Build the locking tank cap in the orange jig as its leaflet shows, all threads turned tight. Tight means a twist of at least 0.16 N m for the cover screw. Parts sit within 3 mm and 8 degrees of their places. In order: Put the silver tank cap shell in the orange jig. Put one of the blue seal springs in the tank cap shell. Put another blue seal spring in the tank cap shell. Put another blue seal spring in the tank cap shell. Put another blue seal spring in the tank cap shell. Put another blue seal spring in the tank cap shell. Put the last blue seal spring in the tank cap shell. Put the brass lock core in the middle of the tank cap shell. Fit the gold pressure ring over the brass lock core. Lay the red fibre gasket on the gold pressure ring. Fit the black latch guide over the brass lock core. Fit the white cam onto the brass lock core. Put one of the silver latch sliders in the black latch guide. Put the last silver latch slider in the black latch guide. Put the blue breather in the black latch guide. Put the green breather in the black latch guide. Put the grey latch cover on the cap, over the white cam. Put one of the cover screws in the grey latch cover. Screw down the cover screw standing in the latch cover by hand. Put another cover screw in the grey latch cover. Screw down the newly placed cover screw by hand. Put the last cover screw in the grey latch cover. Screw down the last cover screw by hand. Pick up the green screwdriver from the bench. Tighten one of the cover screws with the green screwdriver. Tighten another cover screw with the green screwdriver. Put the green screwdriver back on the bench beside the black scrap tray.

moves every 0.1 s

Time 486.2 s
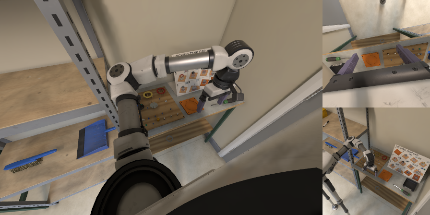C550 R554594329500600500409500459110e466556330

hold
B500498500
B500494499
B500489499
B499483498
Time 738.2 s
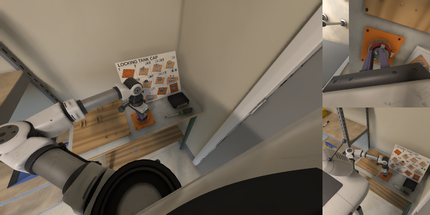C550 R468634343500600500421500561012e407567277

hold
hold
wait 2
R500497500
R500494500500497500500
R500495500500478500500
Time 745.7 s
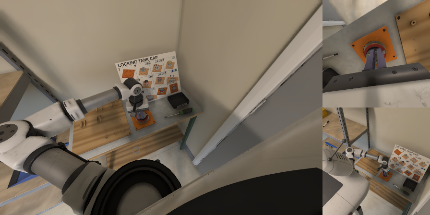C550 R468635343500600500401500488008e408566277

R500500500500553500500
R500500500500553500500
R500500500500550500510
R500500500500532500504e499504499
hold
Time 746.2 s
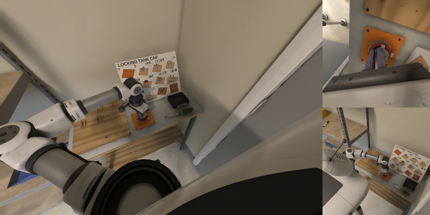C550 R468634343500600500421500561008e407567277

hold
R500500500500500500500
hold
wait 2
R500497500
R500494500500496500500
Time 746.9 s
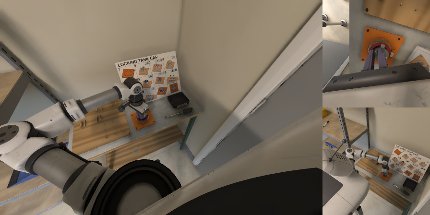C550 R468633343500600500421500561012e407567277

R500495500500478500500
R500498500500459500500
R500500500500449500500
R500500500500447500500e500498500
R500500500500447500500
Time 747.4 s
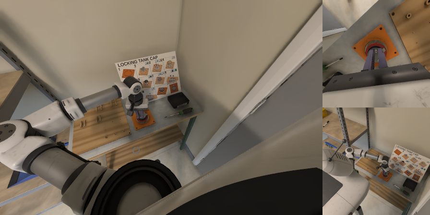C550 R468633343500600500401500486012e408565276

R500500500500447500500
R500500500500447500500
R500500500500447500500
R500500500500447500500
R500500500500447500500
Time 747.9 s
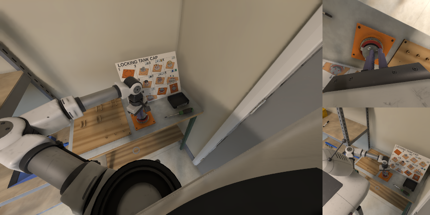C550 R468633343500600500457500410012e408562276

R500500500500447500500
R500500500500446500500
R500500500500446500500
R500500500500447500500e501496500
R500500500500447500500
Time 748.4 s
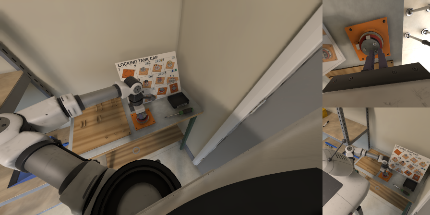C550 R468633343500600500551500414012e409559277

R500500500500447500500
R500499500500447500500
R500499500500447500500
R500500500500447500500
R500501500500447500500
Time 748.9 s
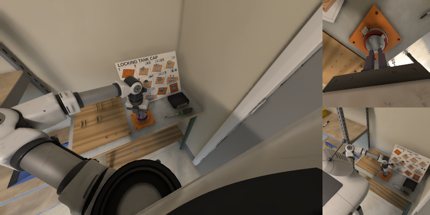C550 R468633343500600499600500495012e410554277

R500500500500447500500e502494501
R500499500500447500500
R500500500500447500500
R500500500500447500500
R500500500500447500500
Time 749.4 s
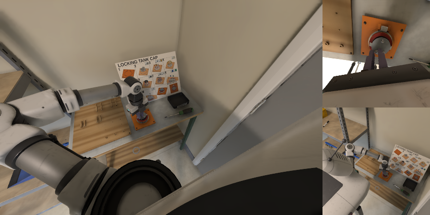C550 R468633343500600500559500580012e411550277

R500500500500447501500
R500500500500447500500e498505499
R500500500500447500500e496511499
R500500500500447500500
R500500500500450500500
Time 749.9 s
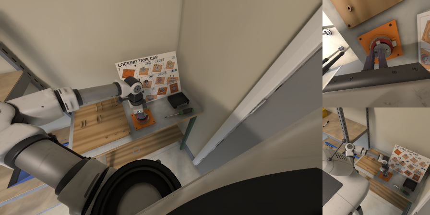C550 R468633343500600500467500594012e412549277

R500503500500468500500
R500506500
hold
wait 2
R500500500500500500488
hold
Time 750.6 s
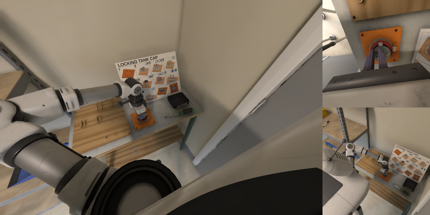C550 R468634343500600500450500586012e412548278

hold
hold
hold
hold
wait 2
R500500500500522500500
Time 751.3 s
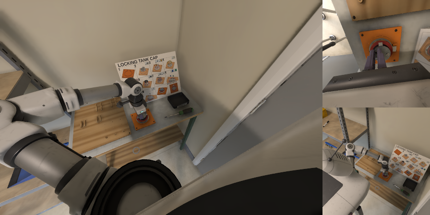C550 R468634343500600500453500588008e412548278

R500500500500544500500
R500500500500552500500
R500500500500552500500
R500500500500553500500e496512499
R500500500500553500500
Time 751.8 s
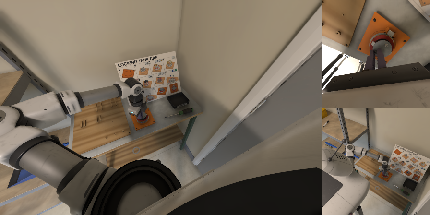C550 R468634343500600500545500589008e410553277

R500500500500553500500
R500500500500553500500
R500500500500553500500
R500500500500553500500
R500500500500553500500
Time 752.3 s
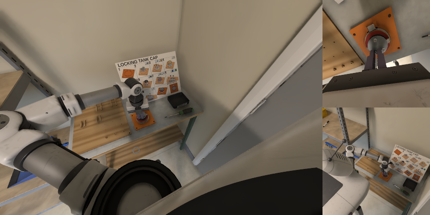C550 R468634343500600500599500512008e409557277

R500500500500554500500
R500500500500554500500
R500500500500553500500
R500500500500553500500
R500500500500553500500
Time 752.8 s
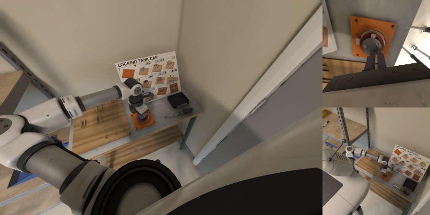C550 R468634343500600500565500424008e408560277

R500500500500553500500
R500500500500553500500
R500500500500553500500e498509499
R500500500500553500500
R500500500500553500500
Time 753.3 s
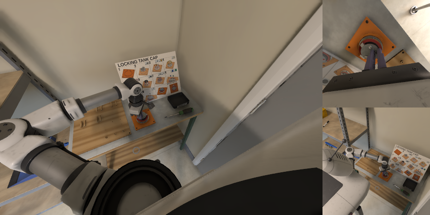C550 R468634343500600500473500404008e408564276

R500500500500553500500
R500500500500553500500
R500500500500553500500
R500500500500553500500
R500500500500553500500
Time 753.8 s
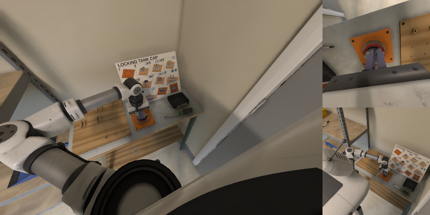C550 R468634343500600500405500469008e407566276

R500500500500553500500
R500500500500554500500
R500500500500554500500
R500500500500549500510
R500500500500531500504
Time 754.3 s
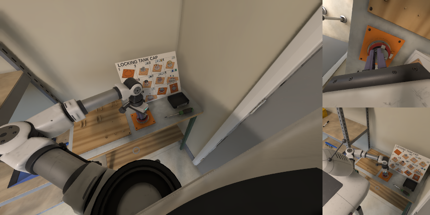C550 R468634343500600500418501558008e407568277

hold
R500500500500502500500
hold
hold
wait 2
R500497500
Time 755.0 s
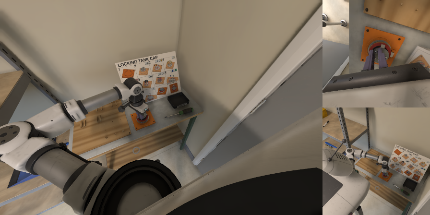C550 R468634343500600499421501561012e407568277

R500494500500496500500
R500495500500477500500
R500498500500457500500e501498501
R500500500500447500500
R500500500500445500500
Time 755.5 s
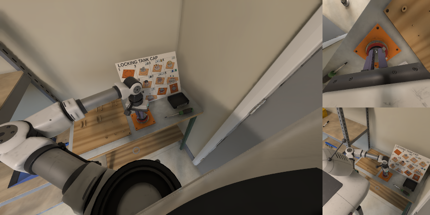C550 R468633343500600500400500503012e407566276

R500500500500445500500
R500500500500445500500
R500500500500445500500
R500500500500445500500
R500500500500445500500
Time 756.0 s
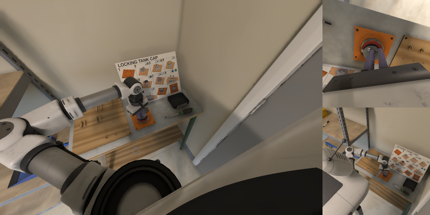C550 R468633343500600500445500416012e408563276

R500500500500445500500
R500500500500445500500e500497499
R500500500500445500500
R500500500500445500500
R500500500500445500500
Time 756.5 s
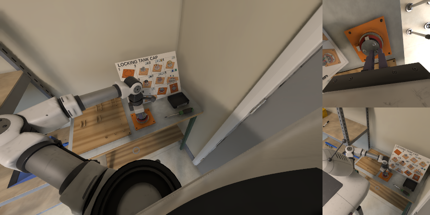C550 R468633343500600500542500409012e409560277

R500500500500445500500
R500500500500445500500
R500499500500445500500
R500500500500445500500
R500500500500445500500
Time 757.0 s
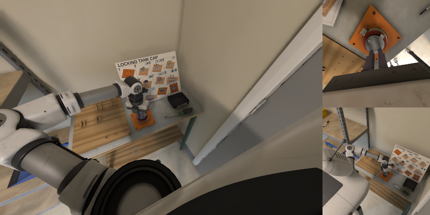C550 R468633343500600500599500488012e410555277

R500500500500445500500e501495500
R500500500500445500500
R500500500501445500500
R500500500500445500500
R500500500500445500500
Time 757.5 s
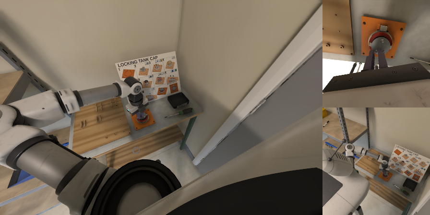C550 R468633343500600500562500578012e411551277

R500500501500445500500
R500500500500445500500e502494500
R500499500500445500500e497508499
R500500500500448500500
R500503500500467500500
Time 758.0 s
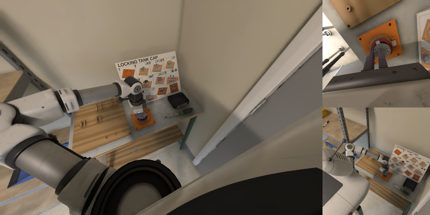C550 R468633343500600500471500596012e411550277

R500506500500488500500
hold
R500502500
hold
R500500500500500500488
R500500500
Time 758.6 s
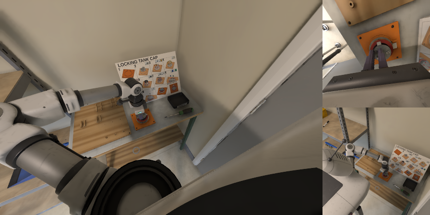C550 R468634343500600500467500594011e411550277

hold
hold
hold
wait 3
R500500500500522500500
R500500500500543500500
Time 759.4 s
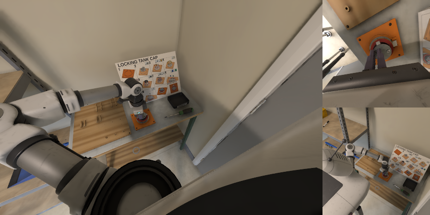C550 R468634343500600500488500599007e411550277

R500500500500551500500
R500500500500552500500
R500500500500553500500
R500500500500552500500e497512500
R499500500500552500500
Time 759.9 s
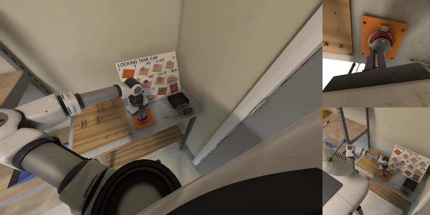C550 R468634343500600499574500567007e410555277

R500500500500552500500
R500500500500553500500
R500500500500553500500
R500500500500552500500
R500500500500552500500
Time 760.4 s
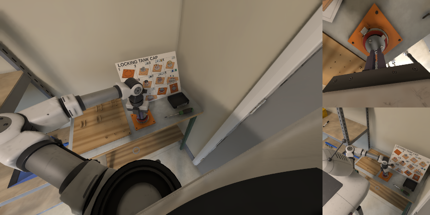C550 R468634343500600500597500476007e409559277

R500500500500552500500
R500500500500552499500
R500500500500553499500
R500500500500553500500
R500500500500552500500
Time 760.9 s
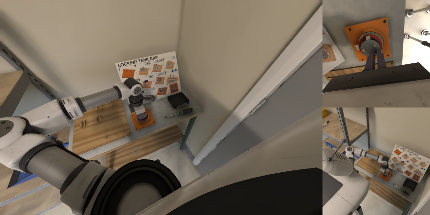C550 R468634343500600500535500406007e408562277

R500500500500552500500
R500500500500553500500
R500500500500553500500
R500500500500552500500
R500500500500552500500
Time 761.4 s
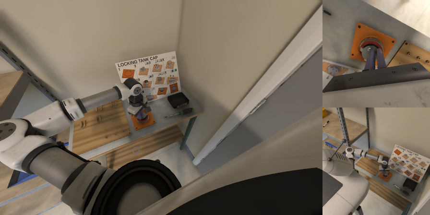C550 R468634343500600500443500418007e408564277

R500500500500552500500
R500500500500552500500e499507500
R500500500500553500500
R500500500500553500500
R500500500500552500500
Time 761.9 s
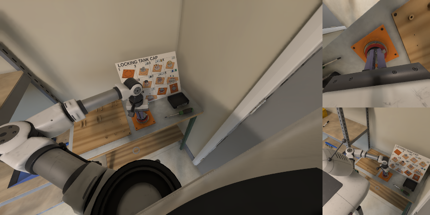C550 R468635343500600500400500500008e407567277

R500500500500549500510
R500500500500531500505
R500500500500512500500
hold
hold
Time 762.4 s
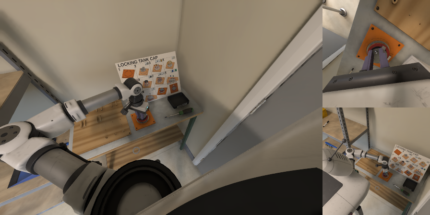C550 R468635343500600500407500537012e407568277

hold
hold
hold
R502495500501498500500
R505490501501495500500
R509490503501491499500
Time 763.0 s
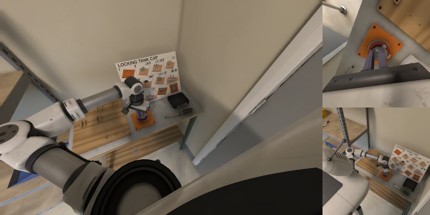C550 R470632344500600501405500532013e408567277

R513493504502488499525
R515496505503486499500
R516497505503485500500
R517498505503484500500
R518499505503483500500
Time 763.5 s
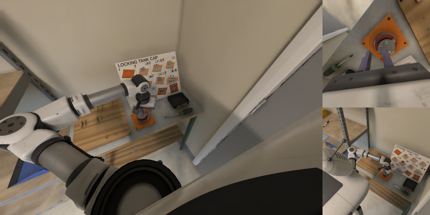C550 R478630346500600506400500505037e410565282

R518500506504482499500
R518500506504482500500
R518500506503482500500
R519500505503482500500e510501518
R518500505504482501500
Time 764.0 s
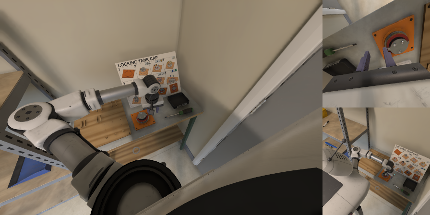C550 R488630349497599512404501472038e414564291

R518500505504482501500
R518500506503482502500
R518500506503482502500
R518500505503482502500
R517500505503482502500
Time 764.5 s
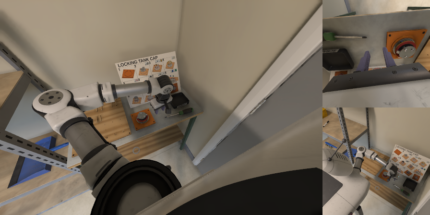C550 R498630352489598516419500442038e423561302

R518499505503482502500
R518499505503482502500
R518500504502482502500
R517500504502482502500
R517500504502482503500
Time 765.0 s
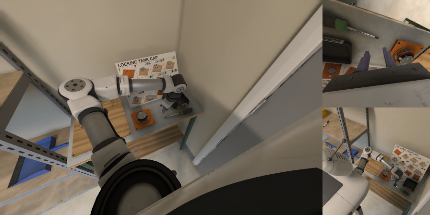C550 R507630354479597515443500418038e434559313

R517500504502482503500
R518500504502482503500
R518500504502482503500
R518500504501483503500
R517500504501483503500
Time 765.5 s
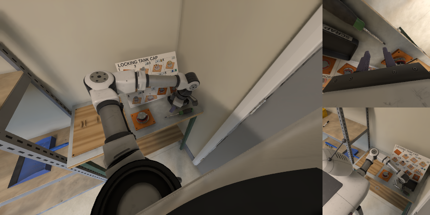C550 R516630357469595509472500404038e448559323

R517499503501482504500
R518499503501482504500
R518500502500483503500e528497511
R517502502500483503500e527491508
R517502503500483503500e527495508
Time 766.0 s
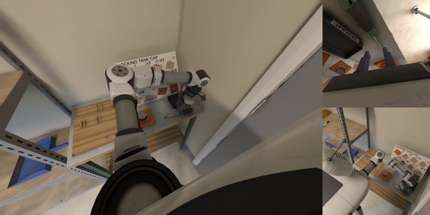C550 R526630358462592498505500400038e463557329

R517503503500484503500
R515505503499485503500
R513507502499487502500
R510510501500491502500
R506511501500494501500
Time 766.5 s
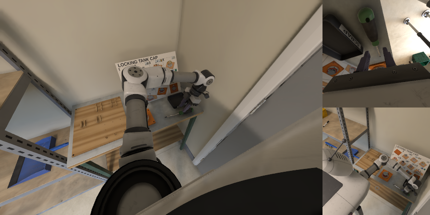C550 R533634359459590488528500404038e474560333

R502507500
hold
R500500500
hold
hold
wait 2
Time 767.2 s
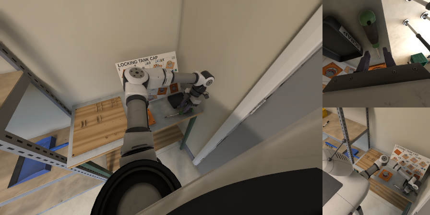C550 R533635359460591487530500405038e475561333

R500507500
R501514501500501500500
R501517501
R500517500
R500516500
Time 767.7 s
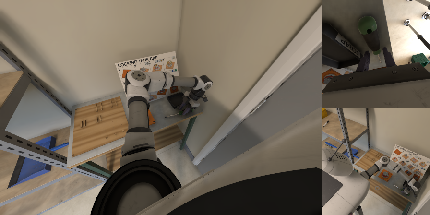C550 R533643360459591487529500404038e476565334

R500513500
R500507500
hold
hold
R500500500500500499462
hold
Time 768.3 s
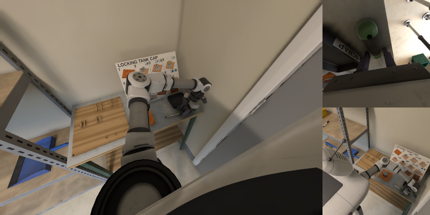C550 R533645360460591488529500404038e476567334

hold
hold
hold
hold
hold
hold
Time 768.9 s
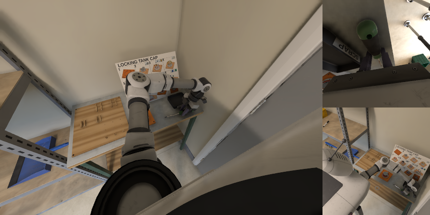C550 R533645360460591488529499404027e475567334

R500492500
R499482500
R497469500501500499500
R494461499502499496500
R486459497503498491500
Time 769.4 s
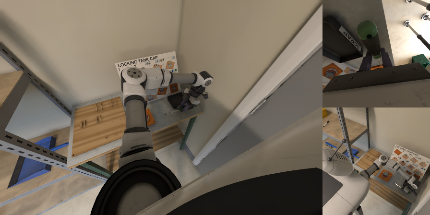C550 R532633359463592489529500404027e471560332

R478462495504498486500
R474469495505498484500
R473476495505498483500
R473481495505498483500
R473483495505498483500
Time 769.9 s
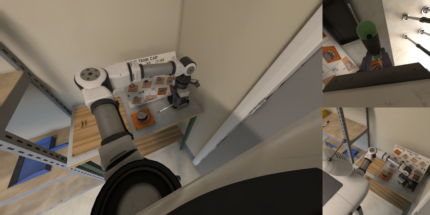C550 R519618357491600497533500405027e443554318

R473484495506498484500
R473484495506497484500
R473484495506497483500
R473485495506498483500
R473487495507498483500
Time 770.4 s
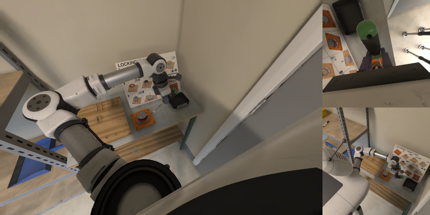C550 R504609354522597509537500407027e418562296

R473488494507498484500
R473488494507498484500
R473488495507498484500
R473490495507498483500
R473491495507498483500
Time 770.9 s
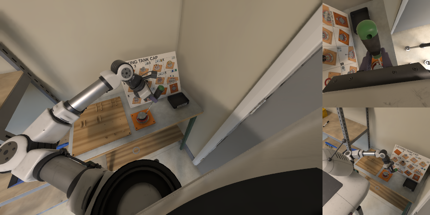C550 R490603351550584523541501409027e405580271

R473492495507497484500
R474494495507497484500
R474495495508498484500
R473496495508498484500
R475500495507498485500
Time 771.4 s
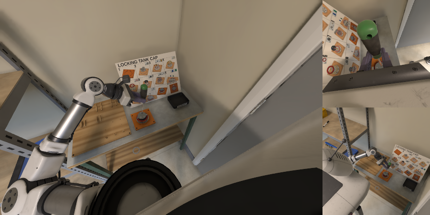C550 R476599348571561536545501411027e406602250

R479503496506498487500
R485506497505499491500
R491507498503499495500
hold
R499501500
